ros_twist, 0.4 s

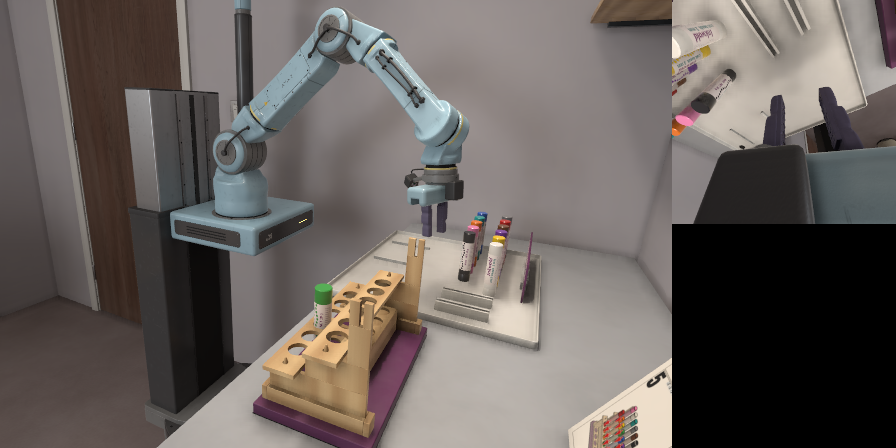R 635 -106 157, 10 -3 -99, -42 -91 -1, 35. Base. Camera 768 -894 382, -40 87 -28, 90 43 4

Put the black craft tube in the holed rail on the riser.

twist: {linear: {x: 0.061, y: 0.217, z: -0.020}, angular: {x: -0.04, y: -0.07, z: 0.37}}
gripper: {position: 0.035}
cmd_vel: {linear: {x: 0.000, y: 0.000}, angular: {z: 0.000}}
